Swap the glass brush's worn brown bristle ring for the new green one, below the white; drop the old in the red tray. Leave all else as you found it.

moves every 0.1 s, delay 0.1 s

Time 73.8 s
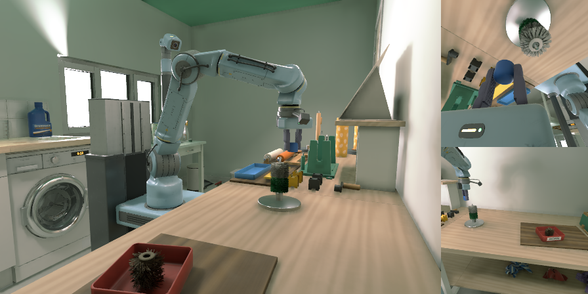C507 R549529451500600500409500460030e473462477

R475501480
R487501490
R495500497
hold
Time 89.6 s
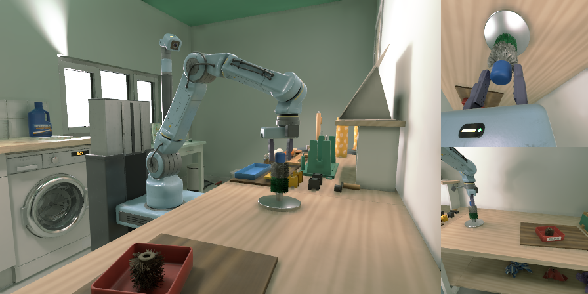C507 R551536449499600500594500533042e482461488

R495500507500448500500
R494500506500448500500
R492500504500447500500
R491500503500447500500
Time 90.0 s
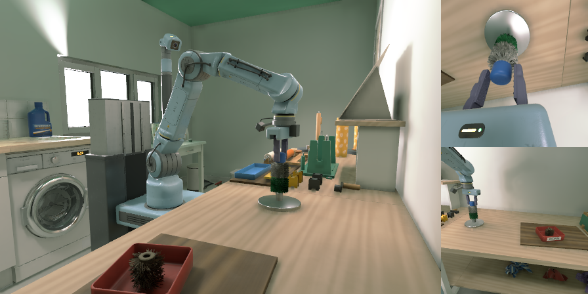C507 R548536452500600500541500591042e478460486

R492500501500449500500
R491500499500450501500
R492500497500450500500
R492500496500449500500
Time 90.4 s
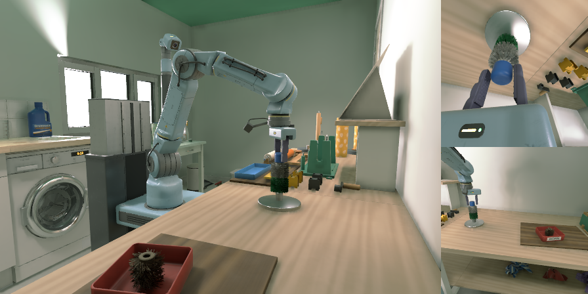C507 R545536452500600500475499597042e475459485

R493500495500450500500
R495500494500450500500e491502489
R496500492500451500500e492503487
R497500491500450500500e494504487
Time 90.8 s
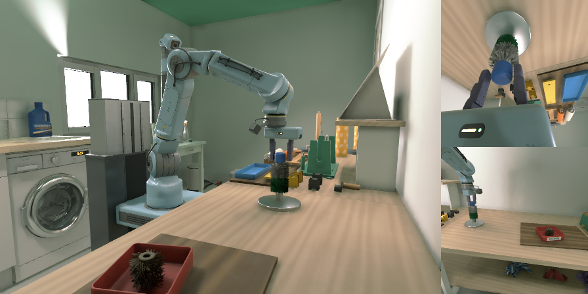C507 R542536449500600500410500543042e470460480

R499500492500450501500e495504487
R501500492500451501500e496505486
R502500492500451500500e497506485
R503500494500460500500
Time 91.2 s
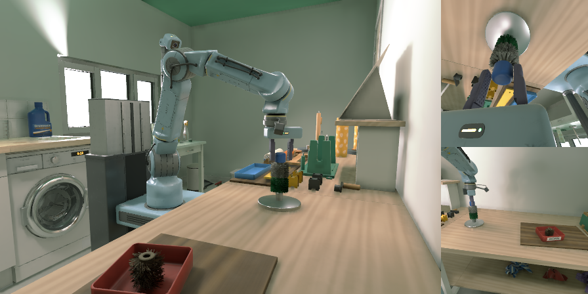C507 R541536446499600500403500477042e469461475

R503500496500470500460
R503500499500484500460
R502500501500496500460
R502500502500500500465
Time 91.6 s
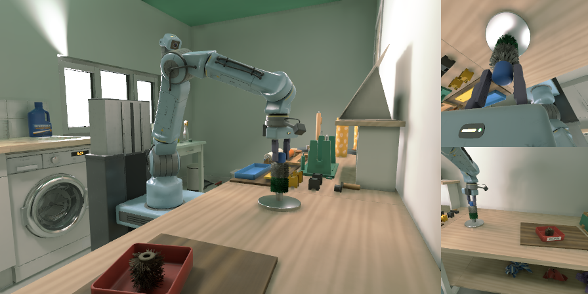C507 R543536444500600500423500436032e468463472

hold
hold
hold
hold
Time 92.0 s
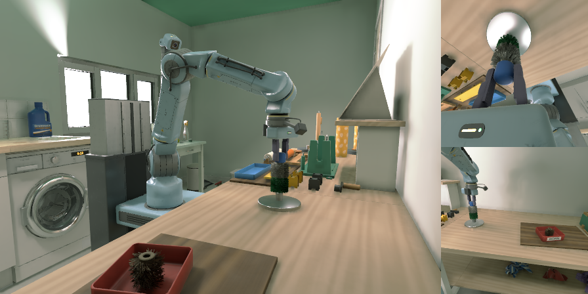C507 R543536445500600500423500436031e469463472

R499501503500522500500
R498501506500544500500
R498501507500551500500
R500501507500551499500
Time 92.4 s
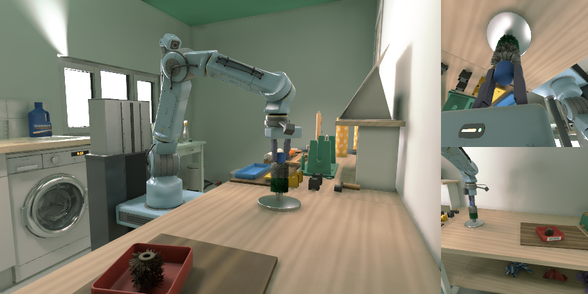C507 R542536446499600500401499483031e470461476

R501501507500551499500
R503501507500550499500
R504501507500551499500
R505501506500551499500
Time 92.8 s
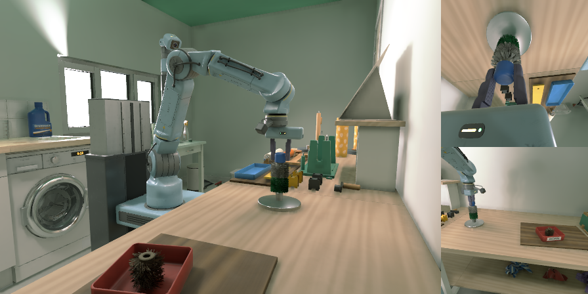C507 R543536449499600501418499558031e472460481

R506501505499551499500
R507501504499552499500
R508501503499552499500
R508501501499551499500
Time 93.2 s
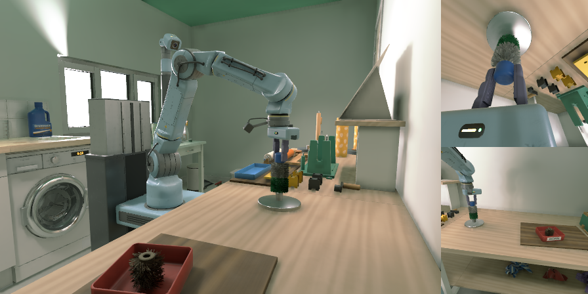C507 R545536451499600501484499599031e476459485

R508501500499550499500
R507501498499551499500
R507501497500551500500e508503501
R506501496500552500500
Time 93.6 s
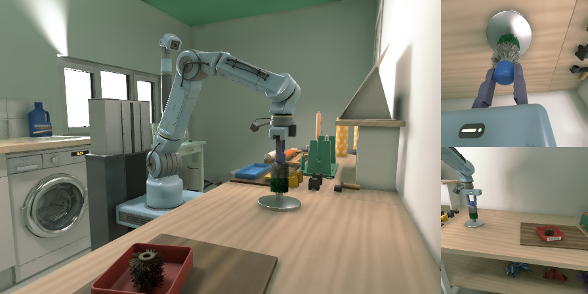C507 R548536450500600500558500582031e479460487

R505501494500553500500
R504501494500554500500
R503501493500554500500
R501501493499554499500
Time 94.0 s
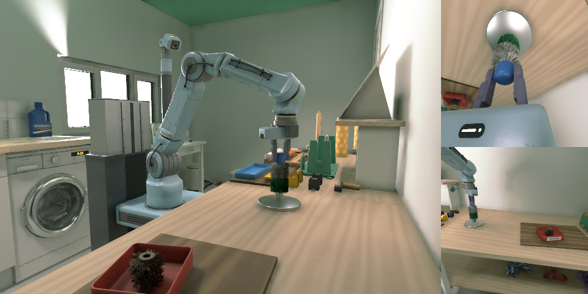C507 R550536448500600501599500514031e483461489

R499501493499553500500
R498501493500554500500
R496501494500554499500
R495501495500553499500
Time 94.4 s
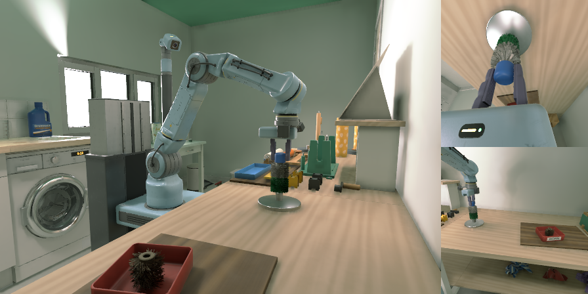C507 R549536445499600500577500437031e486462491

R494501496500553499500
R493501497500555499500
R493501499500554500500
R493501500500553500500
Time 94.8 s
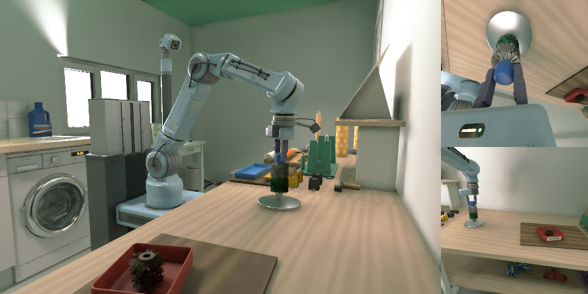C507 R547536443500600500517501401031e487462494

R493501502499554500500e499498509
R493501503499553500500
R494501505500554500500
R495501506500552500500
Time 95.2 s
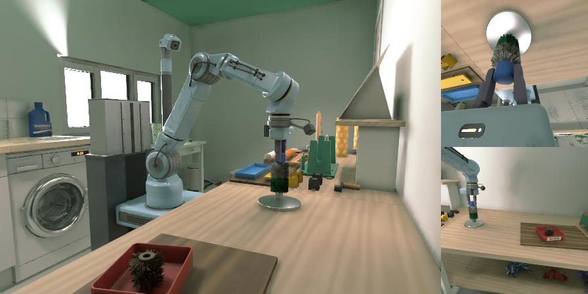C507 R544536444500600500431500427031e488461499

R497501505500535500500
R499501503500514500500
hold
R500501501500500500500
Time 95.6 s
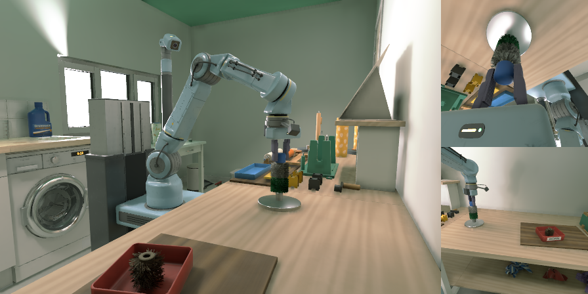C507 R543536445500600500412500453031e489461501

hold
R500501501500499500511
hold
hold
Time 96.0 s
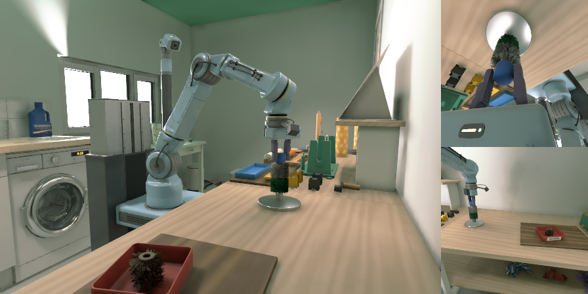C507 R543536445500600500412500453042e489461501

hold
hold
R499500499500495500500
R498500497500489500500
R500500495500475500500
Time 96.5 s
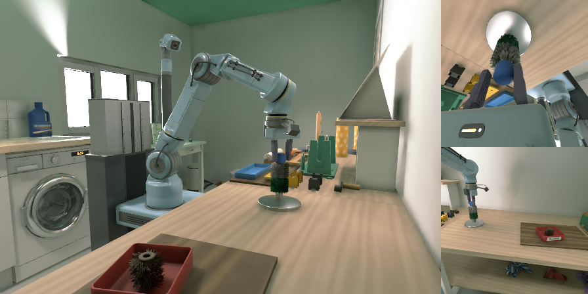C507 R542536445500600500414500448042e488461501

R504500494500458500500
R507500494500450500500
R508500495500448500500
R509500498500447500500
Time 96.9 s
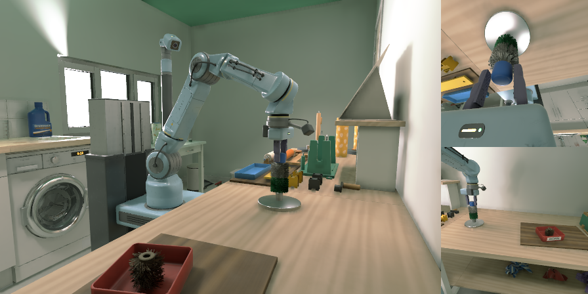C507 R544536443500600500462500408042e488461496

R509500500500446500500
R509500501500445501500
R509500503500445501500
R509500505500445500500
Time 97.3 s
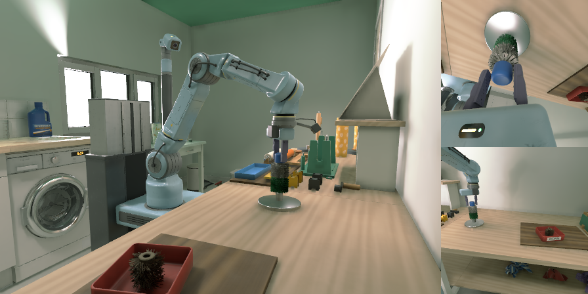C507 R548536443500600500543500410042e487462492

R506500506500446500500
R505500507500446500500e493499491
R503500509500445500500
R501500509500445501500
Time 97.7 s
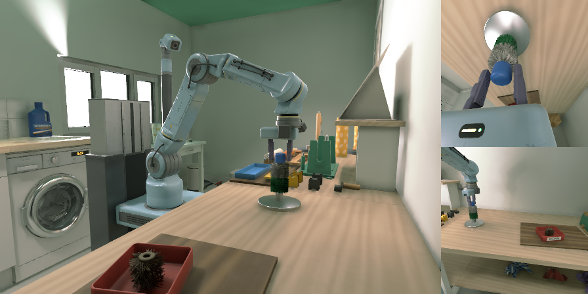C507 R551536446500600500596500470042e485462489

R500500510500444501500
R498500509500446500500
R496499508500446500500
R495500507500447501500
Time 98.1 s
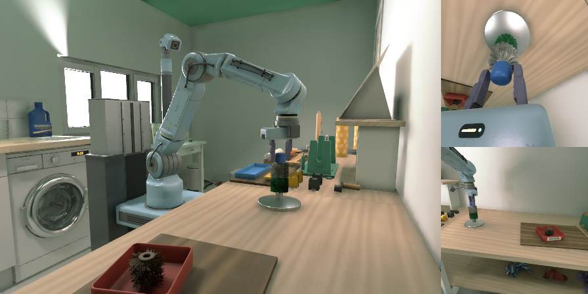C507 R550536450500600500586500552042e481461488

R493500506500448501500
R492500504500447500500
R491500503500447500500
R492500501500449500500
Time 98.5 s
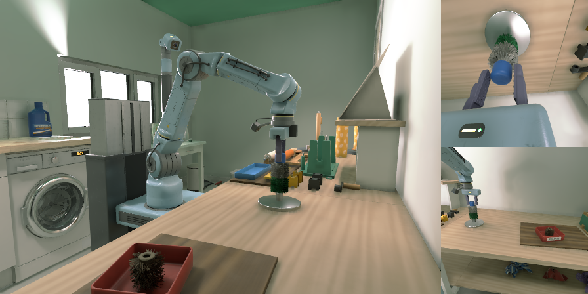C507 R547536452500600500522500598042e477459486

R492500499500450500500
R492500497500450500500e489500491
R492500496500451501500
R493500495500450501500
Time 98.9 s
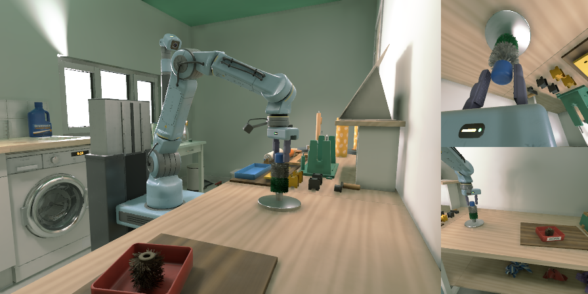C507 R544536451500600500448500585042e472459483

R495500494500450500500
R495500492500449500500
R497500492500450500500
R499500492500450500500
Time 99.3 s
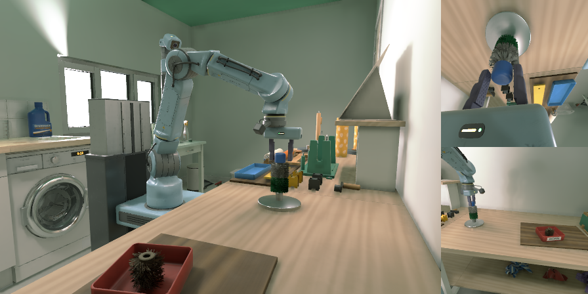C507 R541536449500600500406500534042e470460480

R501500491500451501500
R502500491500452501500
R503500494500459500500
R503500497500470500460e498505487
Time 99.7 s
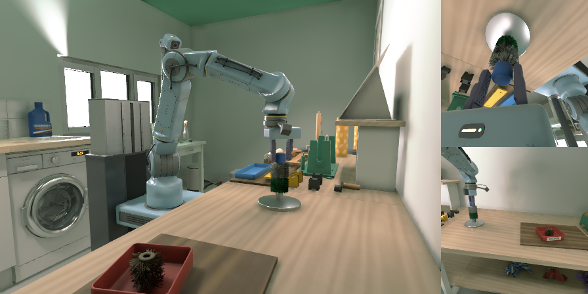C507 R542536445500600500411500454042e468462473

R504500500500484500460
R503500500500495500460
hold
R500500501
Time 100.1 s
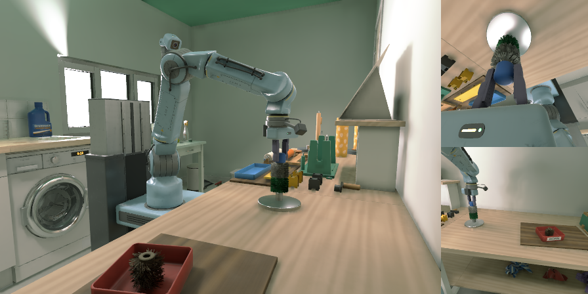C507 R543536444500600500423500436031e468463471

hold
hold
hold
hold
R499500503501522500500
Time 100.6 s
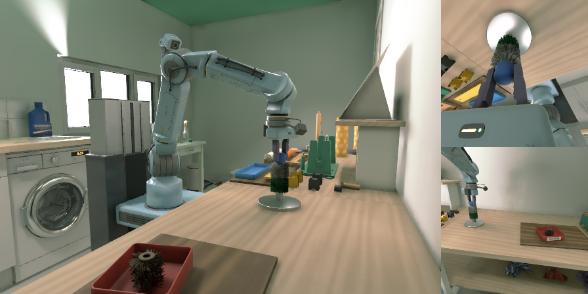C507 R543536444500600500423500436030e468463471

R497501506501544500500
R498501507500551500500
R499501508500552499500
R501501508500551499500
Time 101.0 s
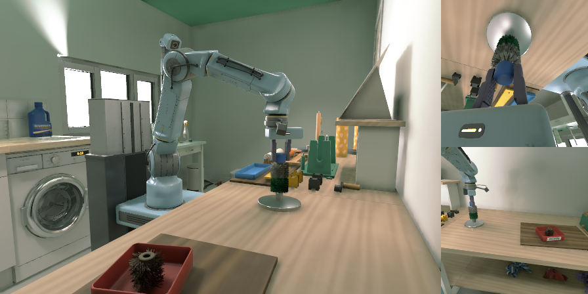C507 R542536447500600500400500503030e470461477

R502501507500550499500
R504501507500550499500
R505501506500549499500
R506501505500550499500
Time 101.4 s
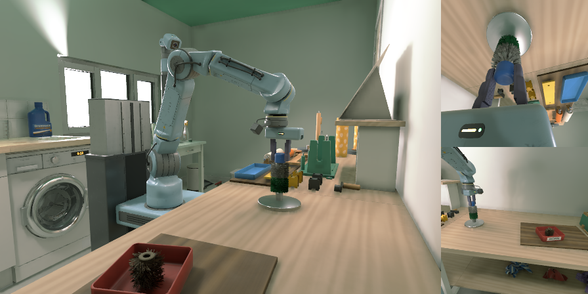C507 R543536450499600500430499572030e473460482

R507501504499550499500
R508501503499550499500
R508501501499552499500
R508501500499552499500
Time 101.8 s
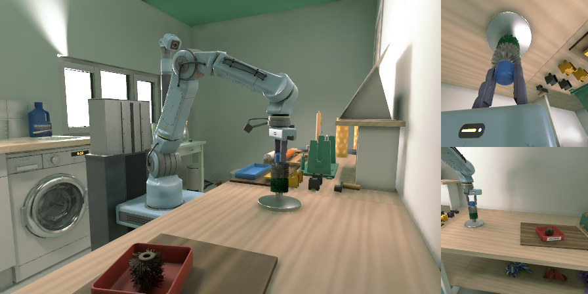C507 R546536451499600501501499600030e477460485

R508501498499552499500
R508501497499551499500
R507501495499552499500
R506501494499553499500
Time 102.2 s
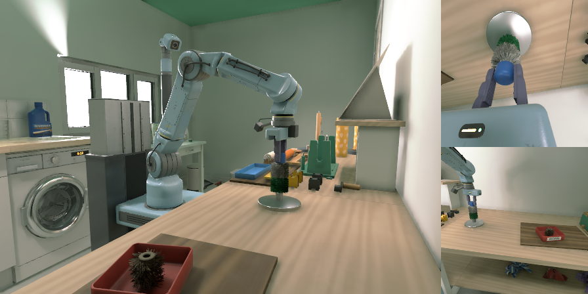C507 R549536450500600501572499569030e481460488

R504501493499554500500e507503502
R503501492499555500500
R501501492499555500500
R500501492499555500500
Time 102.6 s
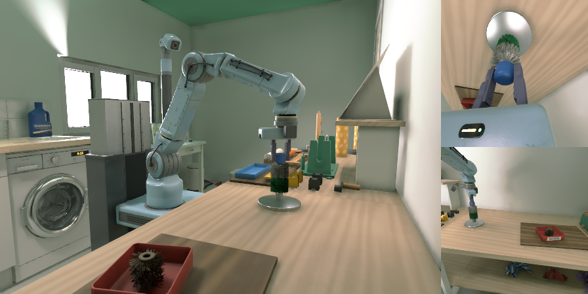C507 R550536447500600501600500493030e484461489

R498501492499554500500
R496501493499554500500
R495501494500554500500
R494501496500554500500
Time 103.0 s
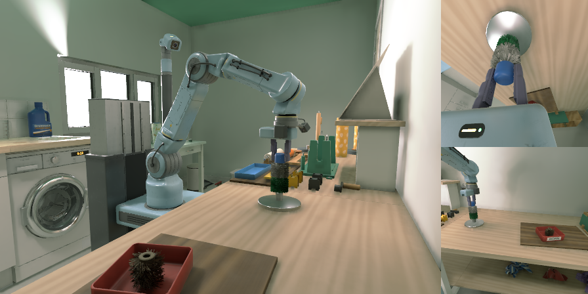C507 R549536444500600501563500422030e486462492

R493501497500555500500
R492501498500554500500
R492501500500554500500
R493501501500547500500
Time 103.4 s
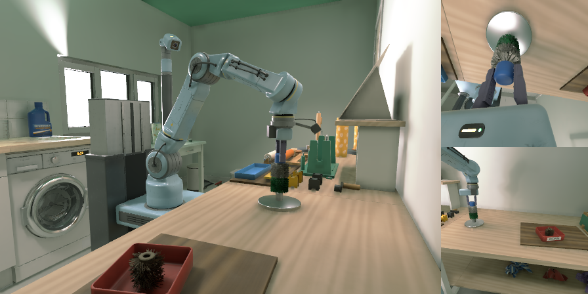C507 R546536443500600500485500401030e488461496

R494502502500541500500
R495502503500537500500
R495502503500535500500e500499506
R496502504500535501500e500499505
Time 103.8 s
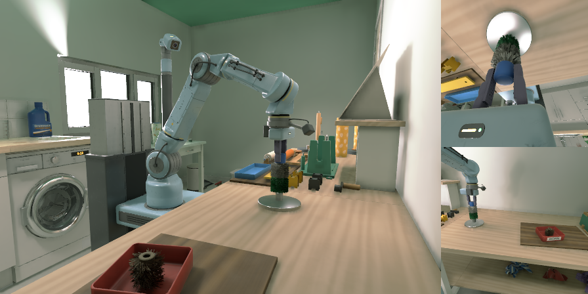C507 R544536444501600500434500425030e488461499

R496502505500535501500e503500509
R498502504500524500500e505501509
R500502501500511500500e504501504
hold
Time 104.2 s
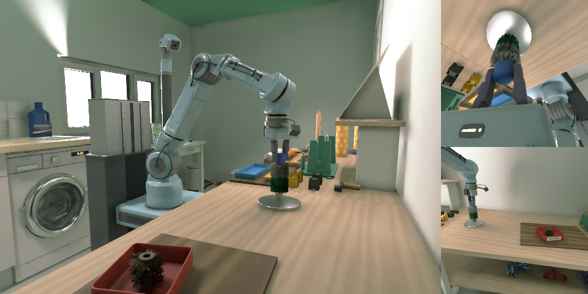C507 R543536445500600500413500451031e489461502

hold
R500502500500501500521
hold
hold
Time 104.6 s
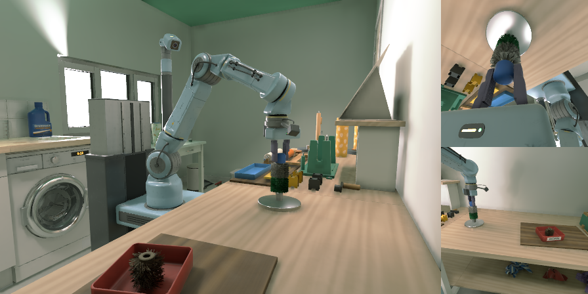C507 R543537445500600500412500452038e489461502

hold
R501500500
R499491499
R496479498e497497506
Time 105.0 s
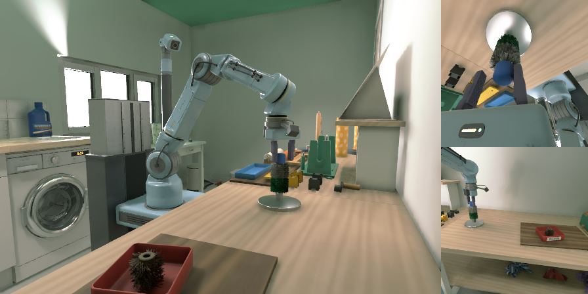C507 R543535445500600500412500453052e489461502

R493468500
R492461504
R483464510
R474470517
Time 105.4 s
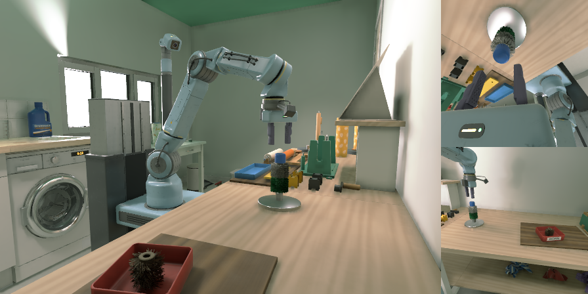C507 R538520447500600500412500452052e482457506

R473479517
R479486513500500501500
R488493507
hold
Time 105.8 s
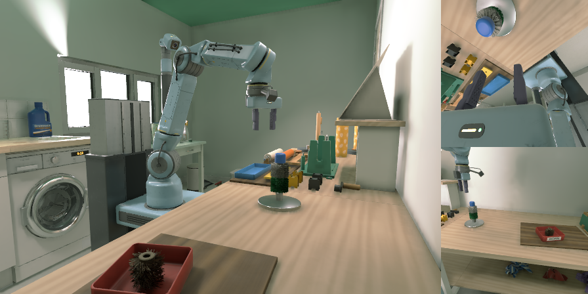C507 R529513453500600500412500452052e470452509

R500500500
hold
hold
hold
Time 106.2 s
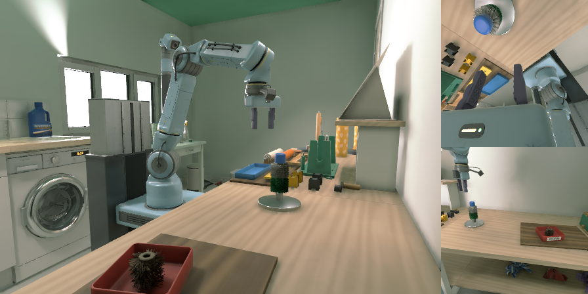C507 R529513453500600500412500452052e470452509

hold
hold
hold
hold
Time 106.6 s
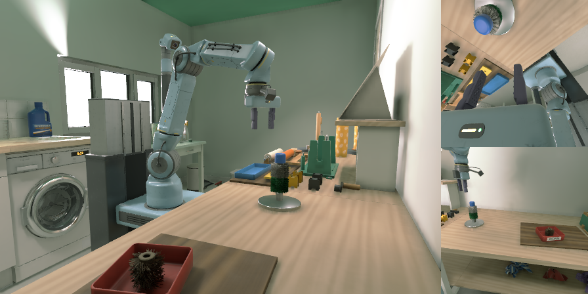C507 R529513453500600500412500452052e471452509

hold
hold
hold
hold
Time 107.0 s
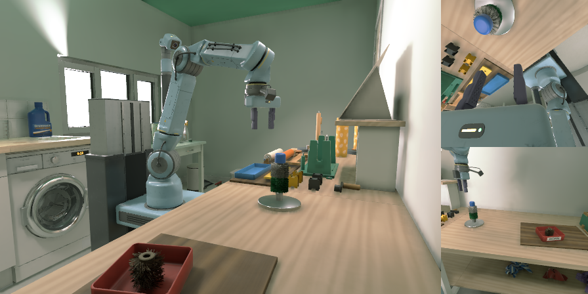C507 R529513453500600500412500452052e471452509

done
